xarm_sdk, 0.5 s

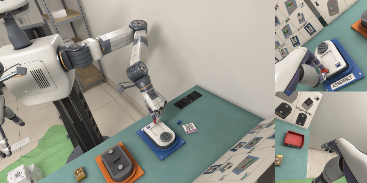R 450 36 267, 0 0 -100, 100 0 0, 96, tips 15 -12 123, 21 106 124, 4 106 125, -13 107 122, -28 104 102. L 321 493 69, 0 0 -100, -90 -43 0, 0, tips 15 -37 124, 16 -59 125, 7 -45 62, -10 -42 56, -22 -42 51. Base. Camera 864 425 631, -81 2 -59, 15 97 -17
right.set_servo_cartesian([449.8, 35.6, 267.3, -180.0, 0.0, 90.0])
right.set_gripper_position(850)
right.move_thumb(14.9, -12.0, 123.1)
right.move_index(21.1, 105.6, 124.2)
right.move_middle(3.9, 106.3, 125.3)
right.move_ring(-12.5, 106.7, 121.6)
right.move_little(-28.1, 104.4, 102.2)
left.set_servo_cartesian([321.5, 493.1, 68.6, -179.9, 0.0, -64.3])
left.set_gripper_position(0)
left.move_thumb(15.0, -36.7, 123.6)
left.move_index(16.0, -58.6, 124.5)
left.move_middle(6.5, -44.8, 62.4)
left.move_ring(-10.1, -42.2, 55.9)
left.move_little(-22.0, -42.1, 50.7)
base.move(0.0, 0.0, 0.0)

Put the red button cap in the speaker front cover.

right.set_servo_cartesian([449.7, 35.6, 267.4, -180.0, 0.0, 90.0])
left.set_servo_cartesian([322.4, 492.7, 62.5, -180.1, -0.4, -64.8])
left.move_thumb(16.1, -48.7, 119.2)
left.move_index(17.9, -46.9, 120.2)
left.move_middle(6.4, -45.0, 63.2)
left.move_ring(-10.5, -41.7, 56.5)
left.move_little(-21.6, -42.1, 50.5)
base.move(0.1, 0.1, 0.0)
